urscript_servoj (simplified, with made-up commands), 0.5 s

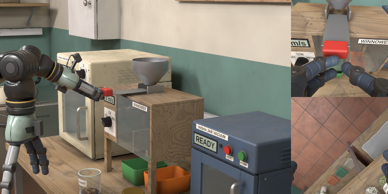R joints 0 102 227 0 -102 -90, 682 -171 1082, 0 0 -100, 0 100 0, 126, tips 0 -75 146, 12 74 147, -12 74 147. L joints 1 103 55 -43 -60 140, 662 327 1167, 61 60 -51, 70 -71 0, 4, tips 0 12 145, 12 -8 145, -12 -11 146. Torso joints 679. Camera 1187 -1049 1465, -26 95 -20, 96 26 0
right: servoj([0.0003, 1.7851, 0.227, -0.0001, -1.7854, -1.5710])
right: rq_move(0)
right: set_thumb([0.000, -0.075, 0.146])
right: set_index([0.012, 0.074, 0.147])
right: set_middle([-0.012, 0.074, 0.147])
left: servoj([0.0228, 1.7911, 0.055, -0.7439, -1.0487, 2.4493])
left: rq_move(246)
left: set_thumb([0.000, 0.012, 0.145])
left: set_index([0.012, -0.008, 0.145])
left: set_middle([-0.012, -0.011, 0.146])
set_torso([0.679])

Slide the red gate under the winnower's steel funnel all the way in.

right: servoj([-0.0006, 1.7846, 0.227, -0.0004, -1.7853, -1.5703])
left: servoj([0.0469, 1.7858, 0.067, -0.7319, -1.0281, 2.4336])
left: rq_move(237)
left: set_thumb([0.000, 0.013, 0.146])
left: set_index([0.012, -0.015, 0.148])
left: set_middle([-0.012, -0.012, 0.147])
